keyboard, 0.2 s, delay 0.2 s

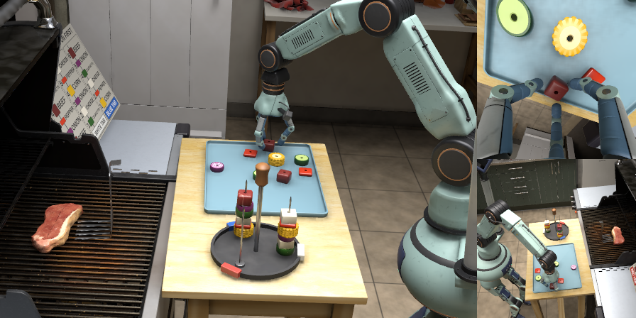R 133 853 1714, 0 100 0, -100 0 7, 50, tips 0 -33 146, 28 17 147, -28 17 147. Base. Camera 1832, 3 47 88, 100 -6 0

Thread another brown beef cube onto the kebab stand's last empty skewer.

> x9 thumb 0 4 0 index -4 -3 0 middle 4 -3 0
